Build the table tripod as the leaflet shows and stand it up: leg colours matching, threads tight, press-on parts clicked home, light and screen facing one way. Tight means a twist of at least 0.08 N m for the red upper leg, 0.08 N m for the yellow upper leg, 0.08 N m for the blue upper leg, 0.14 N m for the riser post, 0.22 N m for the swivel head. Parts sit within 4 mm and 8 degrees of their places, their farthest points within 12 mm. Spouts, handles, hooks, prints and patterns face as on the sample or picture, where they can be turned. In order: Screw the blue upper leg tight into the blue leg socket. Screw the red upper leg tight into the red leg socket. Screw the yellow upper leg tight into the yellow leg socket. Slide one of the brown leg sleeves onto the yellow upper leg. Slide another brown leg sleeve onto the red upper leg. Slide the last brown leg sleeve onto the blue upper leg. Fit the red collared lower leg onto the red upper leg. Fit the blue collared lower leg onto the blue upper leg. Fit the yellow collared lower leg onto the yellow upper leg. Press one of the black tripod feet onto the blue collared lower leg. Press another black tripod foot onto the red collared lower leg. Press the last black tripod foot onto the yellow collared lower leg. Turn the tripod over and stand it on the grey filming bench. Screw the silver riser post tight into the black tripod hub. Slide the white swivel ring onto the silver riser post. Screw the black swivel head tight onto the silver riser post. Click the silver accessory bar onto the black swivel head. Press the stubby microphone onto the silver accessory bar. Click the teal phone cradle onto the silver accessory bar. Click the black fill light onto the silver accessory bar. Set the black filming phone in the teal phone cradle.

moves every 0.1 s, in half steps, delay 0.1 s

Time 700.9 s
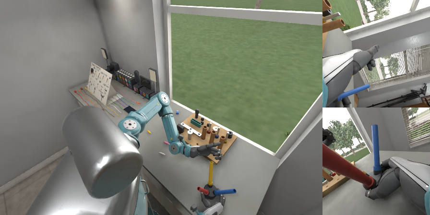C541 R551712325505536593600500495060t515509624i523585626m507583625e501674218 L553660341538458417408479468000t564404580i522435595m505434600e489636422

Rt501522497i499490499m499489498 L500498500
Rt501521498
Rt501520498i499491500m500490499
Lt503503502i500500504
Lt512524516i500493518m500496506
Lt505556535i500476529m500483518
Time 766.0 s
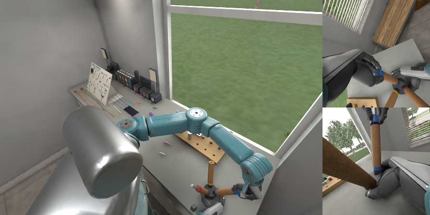C541 R551712325505536593600500495060t515509624i524585626m507583626e500674218 L571675312461588527415454527019t516470624i525437625m506436625e532624368

L492520506t501480494i498510497m500511496
L491526508t501477492i497511496m500512495
L489528509t502475491i497512496m500513495
Rt501520498i499492499m499491498 L489528509t503473490i497513496
Lm499512496
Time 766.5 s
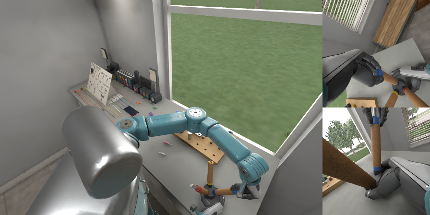C541 R551712325505536593600500495060t515509624i523584626m507583625e500674218 L570676312462589527415455528018t515471624i524439625m507437624e532625370

hold
hold
L492522506
L495518506
Rt501519498 L499510504
L502502501
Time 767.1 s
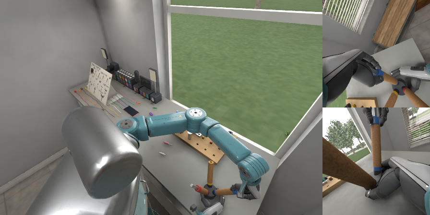C541 R551712325505536593600500495060t515509624i523584625m506583625e500674218 L570676312462588527415455528018t515471624i524439625m505437624e532625370

L503498500
Ri500493500m500492499 L503494500
hold
L501496498
hold
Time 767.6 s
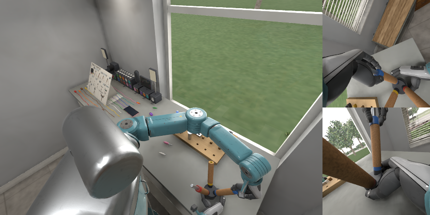C541 R551712325505536593600500495060t515509624i524585626m507583625e501674218 L570675312461588527416454527018t515471624i524438625m506437625e532625369

Rt501519498i499491499m500490498
Lt502479493i498510496m500510496
Lt501493498i499503499m500503499
Lt500501500i500499500m500499500
Lt500501500i500499500m500499500
Rt502517499i499492500m499491499 Lt500501500i500498500m500498500
Lt500502500i500498500m500498500
Ri499493500m500492499 Lt500505500i500494500m500494500
